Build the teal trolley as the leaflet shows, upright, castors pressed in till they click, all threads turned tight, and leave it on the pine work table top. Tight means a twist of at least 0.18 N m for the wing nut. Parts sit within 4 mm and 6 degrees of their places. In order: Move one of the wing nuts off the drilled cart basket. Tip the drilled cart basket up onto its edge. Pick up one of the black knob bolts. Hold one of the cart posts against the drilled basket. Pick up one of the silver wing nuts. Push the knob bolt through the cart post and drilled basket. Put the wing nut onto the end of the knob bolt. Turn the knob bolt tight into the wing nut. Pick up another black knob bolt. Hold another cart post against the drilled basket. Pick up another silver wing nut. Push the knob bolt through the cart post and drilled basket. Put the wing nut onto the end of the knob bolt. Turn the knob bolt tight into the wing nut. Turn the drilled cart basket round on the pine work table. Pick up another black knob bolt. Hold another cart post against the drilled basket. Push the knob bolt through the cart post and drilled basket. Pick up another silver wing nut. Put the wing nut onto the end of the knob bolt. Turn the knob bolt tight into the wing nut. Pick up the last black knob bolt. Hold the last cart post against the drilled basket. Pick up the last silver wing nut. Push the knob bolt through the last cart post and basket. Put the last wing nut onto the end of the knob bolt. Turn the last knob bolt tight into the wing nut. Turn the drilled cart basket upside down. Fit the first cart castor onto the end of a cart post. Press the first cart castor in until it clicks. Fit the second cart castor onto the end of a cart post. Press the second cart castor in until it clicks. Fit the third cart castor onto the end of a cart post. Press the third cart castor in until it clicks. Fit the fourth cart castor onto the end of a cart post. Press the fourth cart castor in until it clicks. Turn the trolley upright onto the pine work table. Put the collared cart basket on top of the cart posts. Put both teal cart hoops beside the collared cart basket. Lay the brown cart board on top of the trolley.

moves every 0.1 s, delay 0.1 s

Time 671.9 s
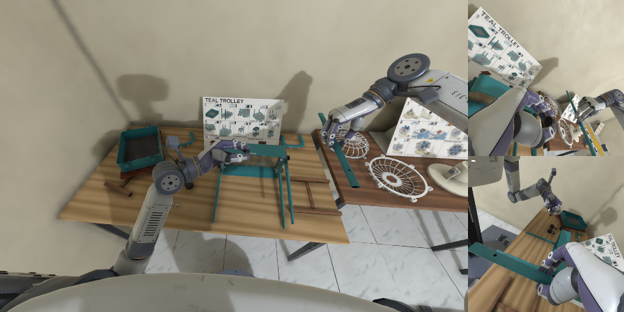C550 R579587334497597476400499508016t515529624i524560626m506561625r490543556l478542551e624549271 L507587323600504492492486401014t516469624i524440625m506439625r490457555l478458550e420635246 E505549

B500555500
Ri499491497m500497499 B500552500
B500543500
B500531500
B500516500
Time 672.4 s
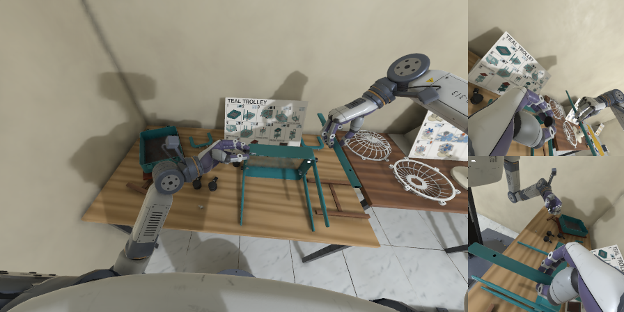C550 R580587334498597476400500508016t515529624i524560626m506561625r490543556l478542551e628549271 L508587323600503492492486401014t516469624i524440625m506439625r490457555l478458550e425635246 E505549

hold
hold
hold
hold
hold
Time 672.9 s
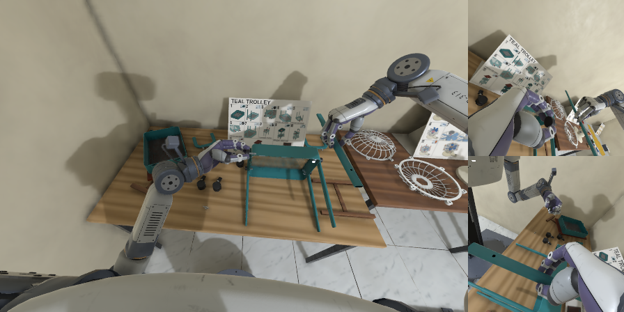C550 R579587334497597476400499508016t515529624i524560626m506561625r490543556l478542551e628549271 L507587323600503492492486401014t516469624i524440625m506439625r490457555l478458550e424635246 E505549

hold
hold
hold
hold
hold
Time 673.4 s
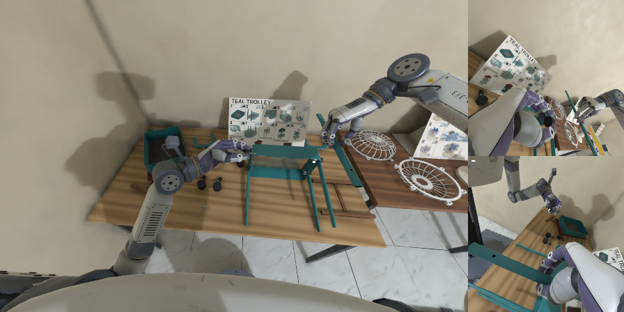C550 R579587334498597476400500508016t515529624i524560626m506561625r490543556l478542551e629549271 L507587323600503492492486401014t516469624i524440625m506439625r490457555l478458550e425635246 E505549

R496499498502498500500
R492500496504496500500
R487500493507494499500
R482500491510491499500
R480499491512489499500
